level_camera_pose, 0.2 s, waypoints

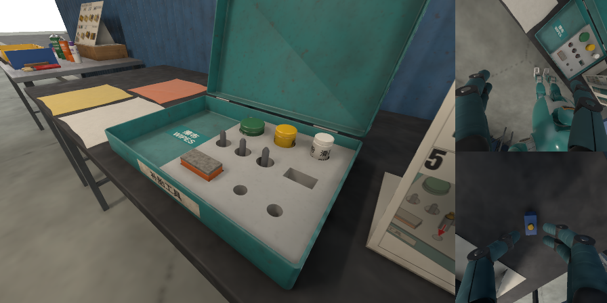R 620 152 244, 0 100 1, 99 0 14, 37, tips 0 -27 145, 12 27 146, -12 27 146. L -269 -243 252, 0 100 0, 99 0 10, 126, tips 0 75 145, 12 -74 147, -12 -74 147. Base. Head -6 34. Camera 241, 0 56 83, 100 0 0
R655538311500600501599500514037t500500500i500500500m500500500 L433439313500600500599500510126t500500500i500500500m500500500 B500500500 E500500

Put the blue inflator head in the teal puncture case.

R655543311500600501599500514036t500499501m500500501 E497497
